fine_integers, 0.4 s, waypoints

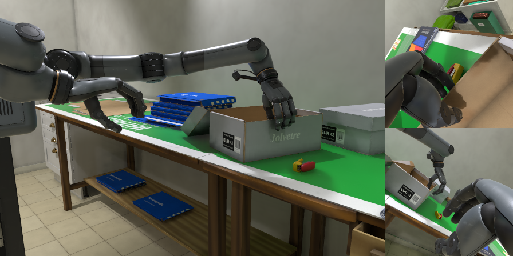R 420 239 1037, 9 57 -82, 15 80 58, 35, tips 17 21 123, 26 73 124, 6 73 124, -15 73 121. L 482 719 970, 5 13 -99, -90 43 1, 27, tips 17 -25 124, 26 -69 125, 6 -68 125, -15 -69 121. Camera 1017 -96 1157, -73 65 -21, 66 75 -1
41983,23851,103692,2618,29421,9372,3490,1667,2126,12307,2589,7271,12427,560,7260,12418,-1491,7291,12077,48170,71913,96987,-16221,25593,1263,2725,1686,-2485,12379,2550,-6891,12509,560,-6830,12473,-1454,-6885,12081

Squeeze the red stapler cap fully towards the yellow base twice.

41978,23752,103702,2619,29418,9378,3494,1667,2078,12345,2586,7277,12424,560,7265,12415,-1526,7271,12072,51260,71452,101851,-17572,24732,1332,3370,1686,-2241,12361,2555,-7129,12480,560,-7090,12471,-1459,-7137,12081
